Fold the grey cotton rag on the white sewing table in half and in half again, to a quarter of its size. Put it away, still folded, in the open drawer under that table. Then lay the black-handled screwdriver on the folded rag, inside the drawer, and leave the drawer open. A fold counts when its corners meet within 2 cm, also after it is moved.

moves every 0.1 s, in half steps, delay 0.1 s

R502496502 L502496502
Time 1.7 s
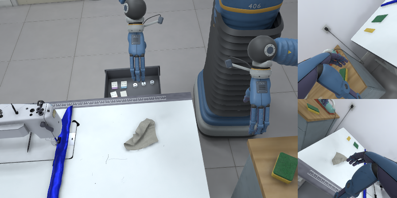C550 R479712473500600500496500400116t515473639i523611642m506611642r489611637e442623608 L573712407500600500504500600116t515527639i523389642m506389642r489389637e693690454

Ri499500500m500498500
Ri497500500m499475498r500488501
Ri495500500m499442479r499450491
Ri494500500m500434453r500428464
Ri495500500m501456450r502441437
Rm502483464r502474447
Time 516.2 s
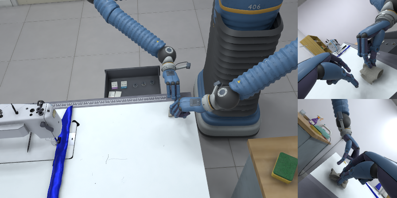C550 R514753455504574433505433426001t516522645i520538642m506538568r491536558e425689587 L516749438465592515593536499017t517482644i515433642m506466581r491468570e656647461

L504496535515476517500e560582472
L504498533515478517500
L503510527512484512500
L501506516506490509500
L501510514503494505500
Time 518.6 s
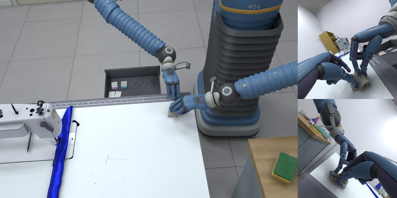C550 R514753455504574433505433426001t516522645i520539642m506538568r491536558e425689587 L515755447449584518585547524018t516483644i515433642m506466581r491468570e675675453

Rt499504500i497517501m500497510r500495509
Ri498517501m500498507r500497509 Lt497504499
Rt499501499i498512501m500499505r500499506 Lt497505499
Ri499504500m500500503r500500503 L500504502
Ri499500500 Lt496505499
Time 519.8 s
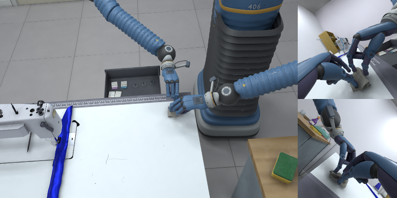C550 R513752458504574433505433426012t516522644i515561642m506536575r491531570e425688590 L515755447449584518585547524019t515483644i515433642m506466581r491468570e674675453

R492486521504492501500
R492488509506484499500 L502504502
R489492504511476498500m500500502 Lt495508499
R487490502513470498500
R486488499514466501500
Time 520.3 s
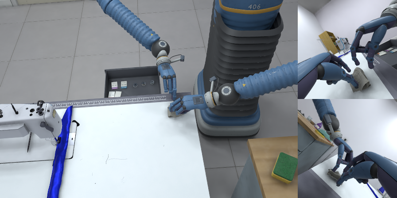C550 R511750463511577438513437424015t516519645i515564642m507536576r491531570e425684601 L515755447449584518585547524019t515483645i515433642m506466581r491468570e674675453

R486488499514466501500m500500502
R490490498511474498500
R494490499507484497500 Lt495508498
R496492499506488499500m500500502
R496492499504490501500
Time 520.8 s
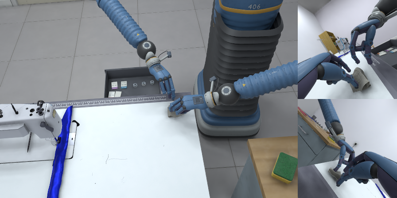C550 R508749463526583451532444423016t516519645i515564642m506536576r491531570e426678605 L515754447449584518585547524019t515483645i515433642m506466581r491468570e674675453

R498494500504490501500 Lt495508498
R496492499504490501500
R496494499504488499500
R498494500504488499500
R498494500504490499500
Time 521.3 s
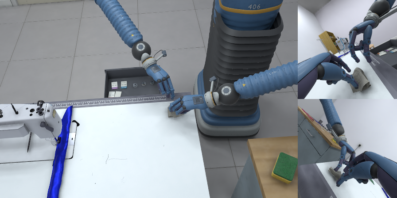C550 R507748463531585457539448424016t516519645i515564642m506536577r491531570e426671602 L515754447449584518585547524019t515484644i515433642m506466581r491468570e674675453

R498492500504490501500 Lt495508498
R496492499504490501500
R496494499504490499500
R496494499506488499500 Lt496509498
R494492499508480499500e504478466
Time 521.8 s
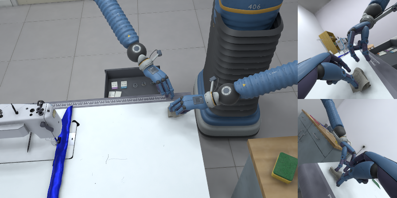C550 R506748463535586464546450426016t516519645i515564642m506536577r491531570e427663598 L515754447449584518585547524019t515484644i515433642m506466581r491468570e674675453

R491492496512472500500e500486464
R489492496513470498500e499498461
R488490498513470498500e499506459
R492492499510474500500e498512465
R496494499508482499500e496518475
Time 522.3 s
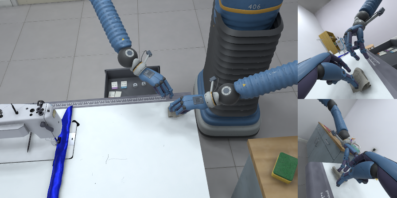C550 R504746463542589482562457435016t516519645i515564642m506536577r491531570e427658589 L515754447449584518585547524020t515484644i515433642m506466581r491468570e674675453

R498494500
R500494502
hold
hold
R506496503495496503500
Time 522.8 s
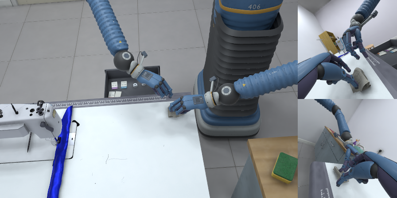C550 R503746463544589489567459438016t516519645i515564642m506536577r491531570e427659586 L515754447449584518585547524020t515484644i515433642m506466581r491468570e675675453

R511494504489490506500
R520494504482486507500
R526494505476482508500
R529494507474480512500
R531492508472478511500
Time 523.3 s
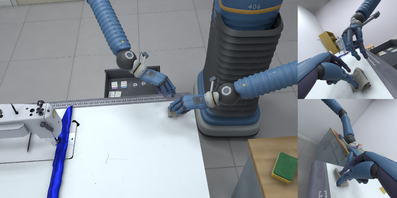C550 R506746463541589482575456451016t516519645i515564642m506536577r491531570e427663587 L515754447449584518585547524020t515484644i515433642m506466581r491468570e675675453

R531494508472478511500
R529496507472478511500
R529496507472478511500
R528496505472480511500
R526498503476484508500
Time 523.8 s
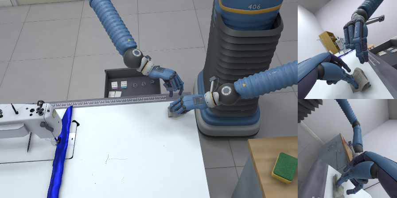C550 R514745464536587466587455479016t516519645i515564642m506536577r491531570e426669588 L515754447449584518585547524020t515484644i515433642m506466581r491468570e675675453

R526500501482486507500
R532504493
R535508488
R531510487
R524510488
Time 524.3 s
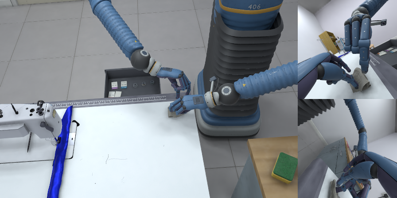C550 R521746462536584459591458494016t516519645i515564642m506536577r491531570e425680585 L515754447449584518585547524020t515484644i515433642m506466581r491468570e675675453

R516512491
R507514493
R501514494
R501514496
R501514496
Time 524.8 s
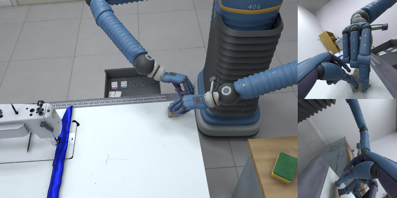C550 R524751459536584459591458493016t516519645i515564642m506536577r491531570e425694584 L515754447449584518585547524020t515484644i515433642m506466581r491468570e674675453

R503512496
R502506498
hold
hold
hold
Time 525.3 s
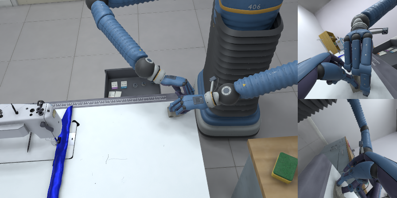C550 R524754458536584459590458493016t516519645i515564642m506536577r491531570e425698583 L515754447449584518585547524020t515484644i515433642m506466581r491468570e675675453

hold
hold
R500496502
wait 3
R502498500
R504500501
